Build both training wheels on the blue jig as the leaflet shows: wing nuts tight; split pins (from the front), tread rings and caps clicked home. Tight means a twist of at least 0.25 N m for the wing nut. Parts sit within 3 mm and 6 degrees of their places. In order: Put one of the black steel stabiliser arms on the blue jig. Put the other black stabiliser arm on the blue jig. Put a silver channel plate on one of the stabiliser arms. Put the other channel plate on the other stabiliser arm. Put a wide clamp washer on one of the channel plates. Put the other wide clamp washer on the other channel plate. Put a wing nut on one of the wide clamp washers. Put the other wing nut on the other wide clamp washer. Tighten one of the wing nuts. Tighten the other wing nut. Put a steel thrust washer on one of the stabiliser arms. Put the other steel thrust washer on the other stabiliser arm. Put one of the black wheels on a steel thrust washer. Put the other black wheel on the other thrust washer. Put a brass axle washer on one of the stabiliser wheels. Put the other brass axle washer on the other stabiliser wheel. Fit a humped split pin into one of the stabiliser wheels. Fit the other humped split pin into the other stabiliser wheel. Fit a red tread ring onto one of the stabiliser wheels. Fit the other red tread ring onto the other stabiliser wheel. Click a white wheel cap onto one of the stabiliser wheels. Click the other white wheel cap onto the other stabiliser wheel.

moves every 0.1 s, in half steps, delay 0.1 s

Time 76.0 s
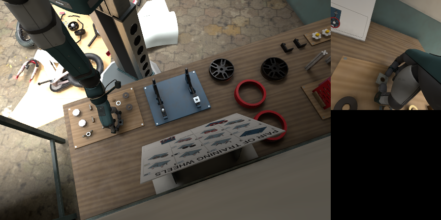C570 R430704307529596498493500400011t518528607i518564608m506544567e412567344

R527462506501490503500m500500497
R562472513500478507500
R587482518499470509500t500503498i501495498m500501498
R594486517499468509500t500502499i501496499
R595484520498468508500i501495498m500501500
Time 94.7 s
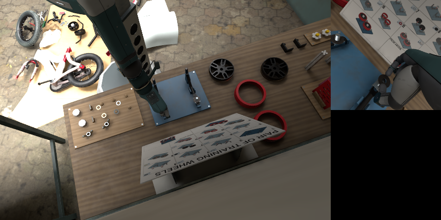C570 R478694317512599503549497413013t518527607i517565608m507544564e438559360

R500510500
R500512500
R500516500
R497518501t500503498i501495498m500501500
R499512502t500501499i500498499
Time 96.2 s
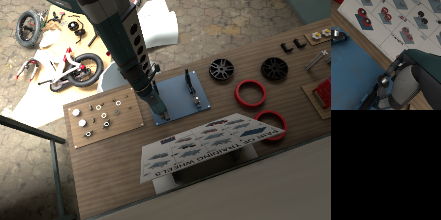C570 R478699317513599503547497412023t517520607i516573608m507543573e438564359

R500462500
R500468500
hold
hold
hold
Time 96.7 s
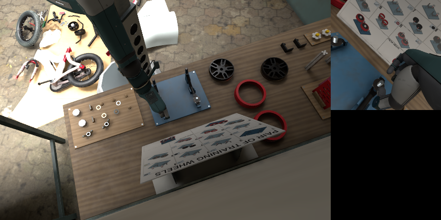C570 R478693317513599503547497412023t517520607i516573608m507543574e438559360

hold
Rt500498503i500503505m499500504
Rt501490513i501513514m499505523
Rt500479517i503524516m499528544
Rt501472511i505525509m499552543
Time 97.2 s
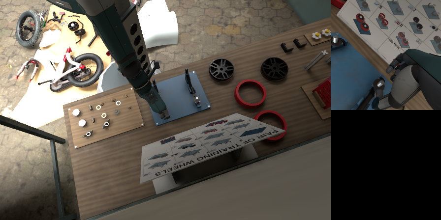C570 R478694317513599503547497412036t518514616i516584620m506545590e438559360

Rt500478503i505513502m501555525
Rt498489499i505506499m502534505
Rt497496499i503503499m501516500
Rm501506500
hold
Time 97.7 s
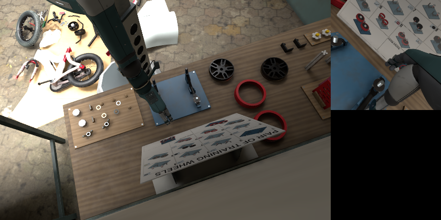C570 R478694317513599503547497412096t515488623i524605624m506605625e438559360

R497500501t500504501i500498501m500498500
R468496495495496504500t500517502i500483502m500488500
R426492488489492512500t500516501i500484501
R399488483485490519500t500513500i500489500m500488500
R392488484485488522500t500510500i500491500m500488500
R393488485487488523500t500513500i500489500m500488500
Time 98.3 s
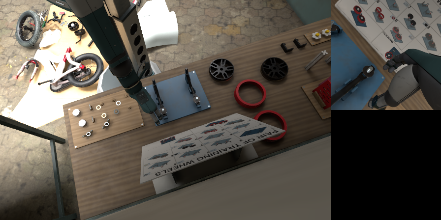C570 R465692315505600497552495415072t515505624i524589625m506594625e432556358

R393488482487490523500t500513500i500489500m500488500
R391490481487490523500t500511500i500489500m500488500
R389490480487492523500t500509500i500490500m500488500
R389490480489492524500t500502500i500494500m500495500
R391490481491492525500t500503500i500496500m500495500
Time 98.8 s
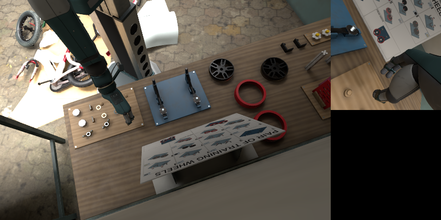C570 R437689310486598485560496420037t515522625i524572626m506574626e418551352

R420492486493494519500t500504499i500496499m500497499
R460496493t500501500i500499500m500498500
Rt500501500m500499500
hold
hold
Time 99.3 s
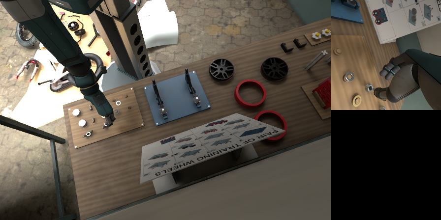C570 R421688308475595479564500423030t515524624i524568626m506569625e410549350

hold
R487524490500504500500
R478544483500506500500
R481548485500506500500
R491538492
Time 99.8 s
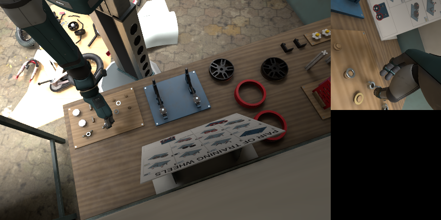C570 R418692306474595480562501422029t515525624i524569626m506569625e408554348

R497530498
R500526500
R500516500
hold
Rt500505500i500495500m500495500
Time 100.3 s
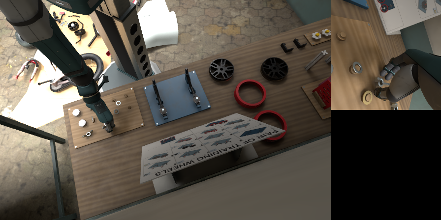C570 R417700305474595480561500421029t515525624i523568625m506569625e408561345

R497504501500500500500
Rt500505500i500494500m500495500
Rt500504500i500494500m500495500
Rt500504500i500493500m500495500
Rt500505500i500493499m500495500
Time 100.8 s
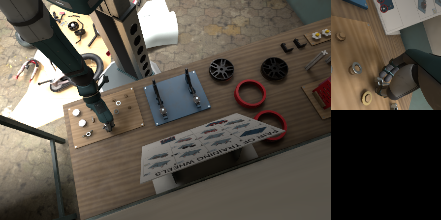C570 R418699305474594480561499421018t515531624i523564626m506563625e408561345

Rt499500500i500492499m500495500
Rt500503499i500496499m500499499
Rt501509497i500495498m500498498
Rt502514495i499494497m500496497
Rt502514496i499492498m500495498
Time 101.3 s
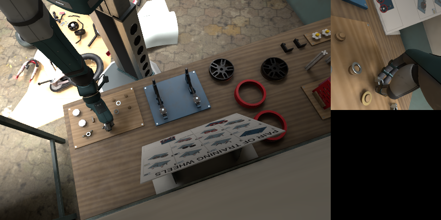C570 R418699305474594480561499421012t515532624i524560626m506559625e408561345

R498504503i499492498
Rt501511497m499494498
hold
hold
R499484502
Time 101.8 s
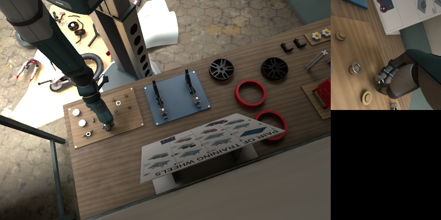C570 R417699305474595480561499421010t515534624i524560626m506559625e408561345

R505464503502498501500
R539462509500490500500
R574476520500482500500t501508498i498494498m500497498
R595486523500478500500
R601488521500476500500
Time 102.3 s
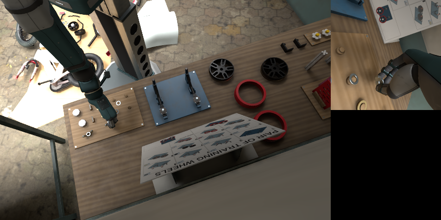C570 R425693307476595478566500425010t515534624i524559626m506558625e413555348

R600488523500478500500t501509497
R599488525500478500500
R602486524500478500500i499495498
R602486524501480498500
R603486525499480497500i499494498
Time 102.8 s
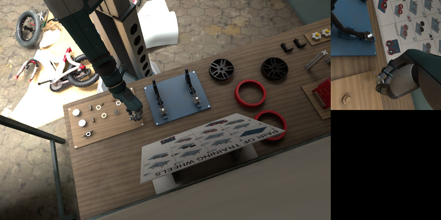C570 R451690312480594474580500440011t515534624i524559626m506558624e427553356

R601488526498480499500
R599492525500480500500
R589498521500484500500
R557500514501490498500
R521500508t501510497
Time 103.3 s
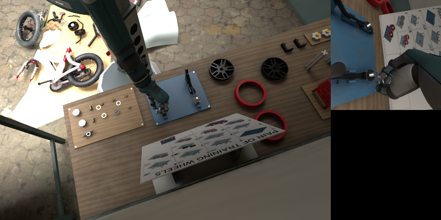C570 R476688317485594471589500455011t515534624i524560626m506558625e438553363

Rt501508498
hold
R502500501501502498500m501497499
R500502500507510495500
R497504498515518495500
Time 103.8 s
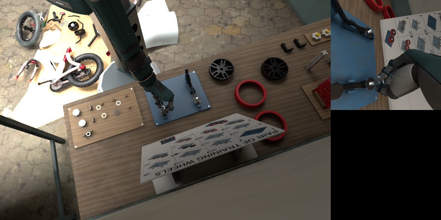C570 R479688317486595471590499456011t515533624i524559626m506558624e440554364

R497506498512514495500
R498506499
R500508500
R500508500500500500500
R498508499
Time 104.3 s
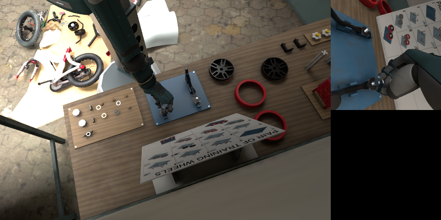C570 R478690318487597479585500448011t515533624i524559626m507558625e439555363

R498506499
R500504500
hold
hold
R499500502
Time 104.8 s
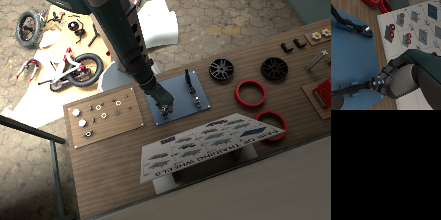C570 R478691317487597479585500448011t515533624i524559626m507558625e440556363

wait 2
R500504500t502516495i498491497m499494498
R500508500t502515495i499492497
Rt500505499i500497499m500498499
Rt500498500i500501500m501502500
Rt500496500i499504500m501504500
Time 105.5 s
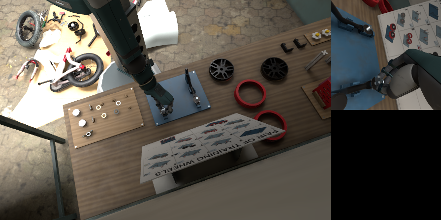C570 R478692317487597479585500448010t515534624i524559626m506558625e440557363

Rt500495500i500505500m500506500
Rt500491500i500510500m500510501
Rt500494500i500507500m500508501
Rt500497500i500503500m500504500
hold
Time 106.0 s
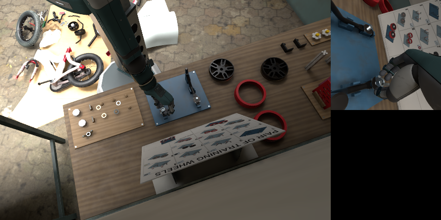C570 R478692317487597479585500448029t515525624i524569626m507568625e440557363

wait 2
R500490500
R500478500
R499472502
R493472500500502500500
R467472490500508500500
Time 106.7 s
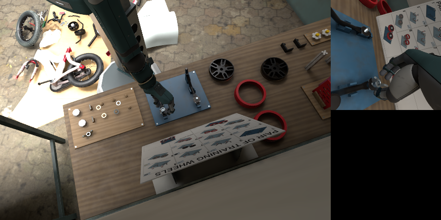C570 R478689318487597479585500448030t515524624i524569626m507569625e439554364

R438472480500514500500
R415482474502518501500
R406492471502520501500
R404500470500522500500
R402500469501524498500
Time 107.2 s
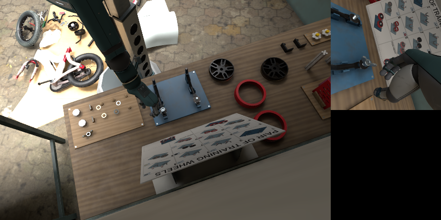C570 R462683313485597481578500438030t515524624i524569626m507569625e430548361

R401500468501524498500
R399500467500524500500
R398500469500524500500
R398500469500524500500
R398500469502524501500
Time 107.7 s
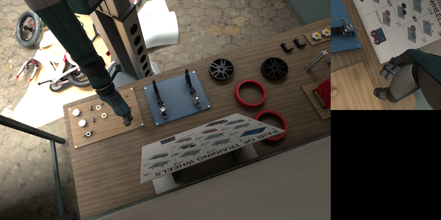C570 R437683306483597485563500422030t515524624i524569626m507569625e417546354

R400500470502524501500
R400500470500524500500
R400502470500524500500
R408514472500522500500
R422526476500518500500
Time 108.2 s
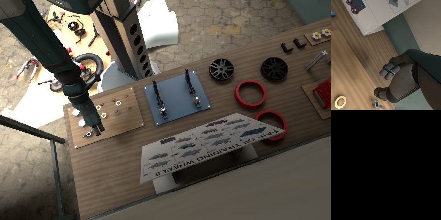C570 R412684299481598490545500411030t515524624i524569626m507569625e402546350

R452522486500510500500
R480508495
hold
hold
R487524495500510496500
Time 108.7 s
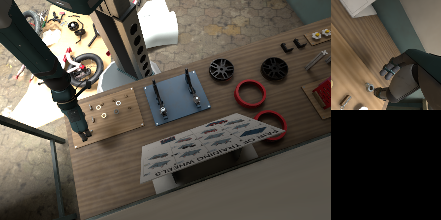C570 R402687296480598492537500407030t515524624i524569626m507569625e396550347

R480546491503518490500
R483550493502514492500
R490540497502506497500
R496532500
R500526500
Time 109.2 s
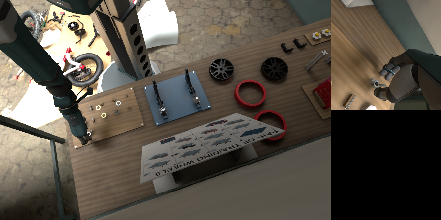C570 R399697294484599495529500404030t515524624i524569626m507569625e394558344

R500516500
hold
R499502502500500500500
Rt500506500i500495500m500496500
hold
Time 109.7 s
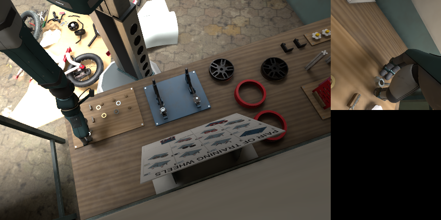C570 R399700294484599495528500404029t515525624i524568625m507569625e394561343

Rt500505500i500494500m500496500
Rt500504500i500494500m500496500
Rt500504500i500494500m500496500
Rt500504500i500493499m500496500
R498504503t500499500m500496500
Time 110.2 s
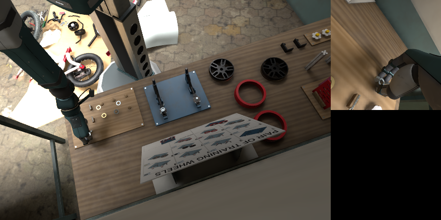C570 R399700294484599495528500404015t515532625i524561626m507562625e394561343

Ri499498499m500496500
Rm500495500
Rt500502500i499499500m499500500
Rt501508498i500497499m499500499
Rt501513496i499494498m499497498
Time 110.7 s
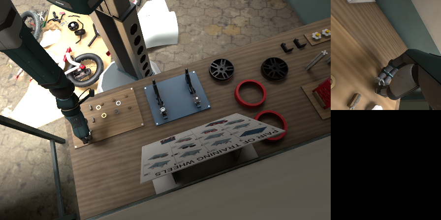C570 R399700294484599495528500404014t515530625i524559625m506558625e394561343

Rt501515496i499493498m500495498
Rt501512497m500494498
Ri499493498
Rm500494497
hold
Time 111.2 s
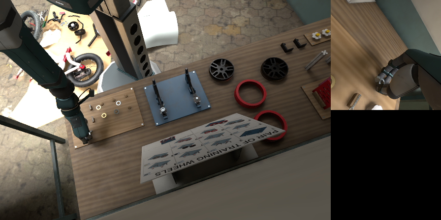C570 R399700294484599495528500404010t515533624i524559625m506559625e394561343

R501498503
R501482503
R502458501t500510497m500496498
R518428506500496500500t500508498i499495499m500497499
R539414513500492500500
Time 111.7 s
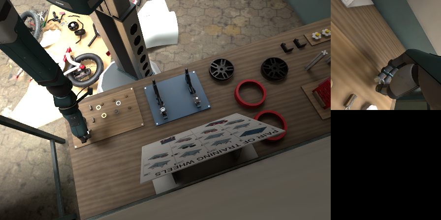C570 R399694295484599495529500404011t515533624i524558625m507559625e394558344

R569434521500484500500t500509497i499495498m499496498
R591468530500478500500t501510497i498494498m499495498
R606490533500476500500t501512496
R610496533500474500500i498494498m500494498
R612500534500474500500t501510497i499494498m500495498
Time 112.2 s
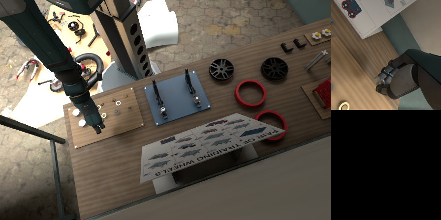C570 R420683301485599492544500410010t515533624i524558626m506559625e404545351

R614500535501474498500t501511497
R615500536501476498500i499493497m500494497
R615500536501474498500
R614500538500474500500t501512496
R614500538500476500500
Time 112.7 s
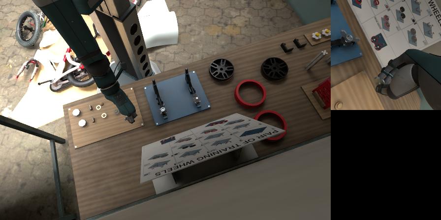C570 R448683309487599489564500423010t515533624i524557625m507558625e421546356

R613500537501476498500
R613500537500476500500
R613500537500478500500
R613498537501478498500
R613498537499480497500
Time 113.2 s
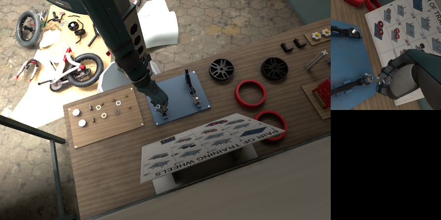C570 R477683317489599487579501439010t515533624i524558625m507558625e435548364

R613500537499480497500
R612500539500480500500
R610502538500480500500
R598520534500484500500
R579538527501488498500
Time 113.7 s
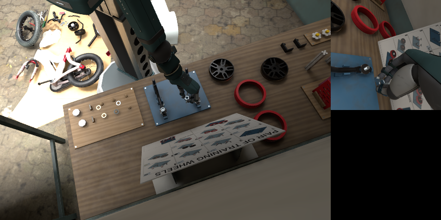C570 R506683326492599485589500454010t515533624i524558625m507558625e448554372

R546530517
R517512507499498497500
Rt501510497i499495498m499496498
Rt501508498i499496499m500497499
R501500503
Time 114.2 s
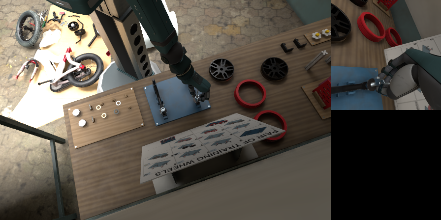C570 R514688329493599485590500457010t515533624i524558625m506558625e453561374

hold
R500500500504504498500
R498502499508514493500
R496506500508516493500
R497506501505508496500
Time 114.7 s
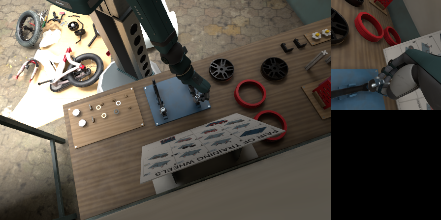C570 R514689329495599489588499452011t515533624i524558625m507559625e453562374

R500506500
R500506500
R498508499
R500508500
R500506500
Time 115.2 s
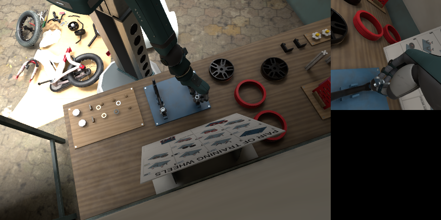C570 R514691329496599490587499450011t515533624i524558625m507559625e453563374

hold
hold
hold
R499504502
R499508502t500506499i499497499
Rt500502500i500499500m500499500
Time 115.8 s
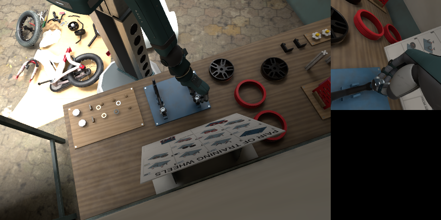C570 R514692329496599490587499450011t515533624i524558625m507559625e453564374

Rt500499500i500501500m500501500
Rt500497500i500503500m500503500
Rt500495500i500505500m500505500
Rt501492500i500511500m500510500
R500500500t501495500i500508500
Rm500504500
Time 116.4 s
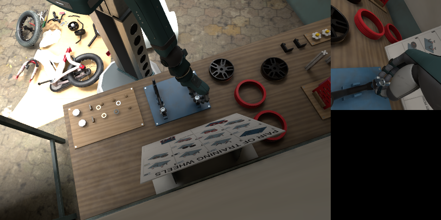C570 R514693329496599490587499450023t514527625i524565626m507565625e453565373

hold
hold
R500496500
R500478500
R500462500i500499500
R500468500
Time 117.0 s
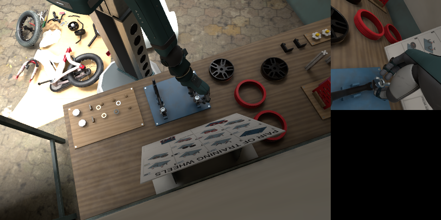C570 R514691329496599490587499450030t515524625i524569626m507569625e453563374

hold
hold
hold
Rt504502500i500505500m500501500
Rt527514498i501519501m500513504
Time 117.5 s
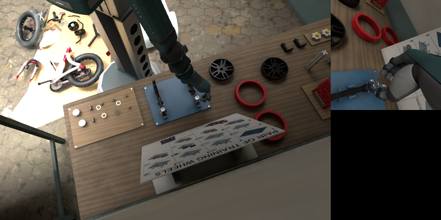C570 R514687329496599490587499450030t515524625i524568626m507569625e452560374

Rt547534485i503550491m500542502
Rt546551469i502559479m498568487
Rt520559457i501549473m498563476
Rt495548463m498539477
Rt489526479i500510490m499515487
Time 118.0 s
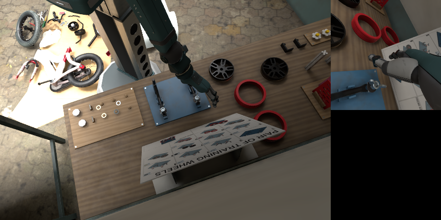C570 R514687329496599490587499450044t571575596i527632608m505636617e452560374

Rt493508495i499499501m499503497
Rt498493506i493478518m499479514
Rt493479513i490444529m499432519
Rt482466511i493420521m501402486
Rt469458501i498431506m502422457
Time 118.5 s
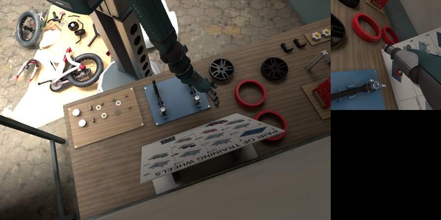C570 R514687329496599490587499450012t558592584i520617619m504621622e452560374

Rt471464493i500462497m502465457
Rt480477493
Rt490489496m501498493
Rt497498497i501497499m500500495
R495500504500504493500t498499499i500497499m500500496
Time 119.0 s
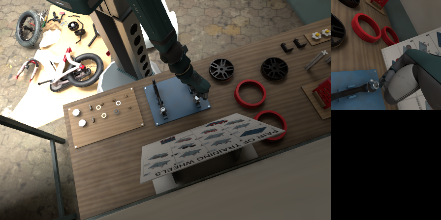C570 R514687329496599490587499450000t523546582i517551625m506544578e452560374

R488500509498510483500t499499499
R483500513498514476500
R482500515497516473500
R483510513498514476500
R488526509498508483500
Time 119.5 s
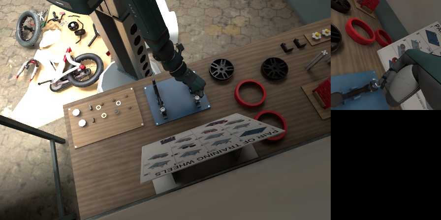C570 R512687331510599488581485443000t521544581i517548625m506544574e452559374

R494530506499504490500
hold
hold
hold
hold
